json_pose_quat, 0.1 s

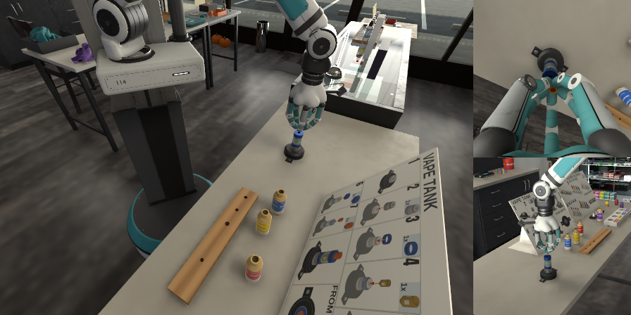R 424 453 1009, 0 0 -100, 28 -96 0, 10, tips 0 -12 147, 12 -4 146, 8 12 147, -8 11 146, -11 -3 146. Camera 904 21 1434, -67 29 -69, 38 92 1
{"arm": {"position": [0.424, 0.453, 1.009], "rotation": [0.001, 0.990, 0.141, 0.001], "gripper": 0.010, "thumb": [0.000, -0.012, 0.147], "index": [0.012, -0.004, 0.146], "middle": [0.008, 0.012, 0.147], "ring": [-0.008, 0.011, 0.146], "little": [-0.011, -0.003, 0.146]}}

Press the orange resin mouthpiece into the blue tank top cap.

{"arm": {"position": [0.422, 0.457, 1.004], "rotation": [-0.001, 0.990, 0.141, 0.000], "gripper": 0.008, "thumb": [0.000, 0.008, 0.134], "index": [-0.010, 0.006, 0.129], "middle": [-0.011, -0.011, 0.126], "ring": [0.010, -0.010, 0.127], "little": [0.015, 0.000, 0.127]}}
